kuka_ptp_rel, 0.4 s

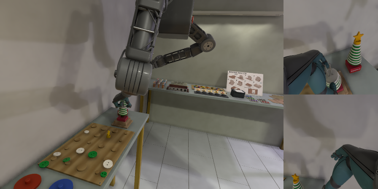R joints -65 22 20 129 93 -20 -32, 259 -304 266, 31 52 -79, 95 -20 24, 96, tips 15 -12 123, 21 106 124, 4 106 125, -13 107 122. L joints 1 29 -72 105 -20 -52 92, 248 -28 107, -11 -37 -92, -99 3 11, 30, tips 16 -16 107, 16 -78 108, 6 -43 72, -10 -40 65. Torso joints 768. Base. Camera -83 799 479, 24 -92 -30, -96 -27 7

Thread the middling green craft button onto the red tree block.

R: PTP_REL {A1 0.12, A2 -0.05, A3 -0.12, A4 -0.15, A5 0.07, A6 -0.01, A7 -0.19}
L: PTP_REL {A1 -2.43, A2 9.78, A3 2.42, A4 7.14, A5 0.40, A6 1.67, A7 1.96}
L: GRIP(30.3)
L: SET_middle({middle_x 0.0, middle_y -0.1, middle_z 1.4})
SET_torso({t1 0.9})
